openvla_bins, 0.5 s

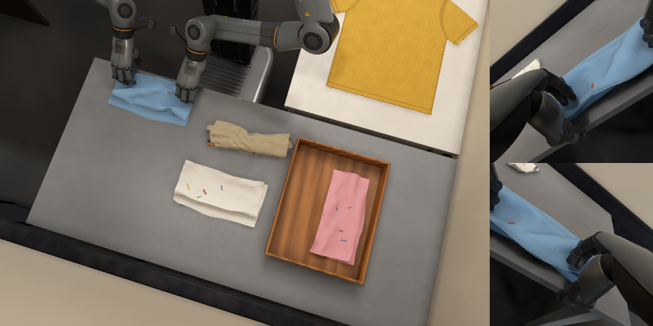R -376 -310 1238, 4 29 96, -31 91 -27, 50, tips 17 14 123, 27 80 124, 6 81 124, -16 80 121. L -195 -252 1225, -9 25 96, 31 -91 27, 51, tips 17 -13 123, 27 -80 125, 6 -81 125, -16 -80 121. Base. Camera 1165, 0 -20 -98

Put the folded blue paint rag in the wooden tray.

128 128 134 85 114 131 132 128 128 128 128 128 128 128 127 129 128 128 128 128 129 134 84 114 131 134 128 128 128 128 128 128 128 128 128 128 128 128 128 128 128
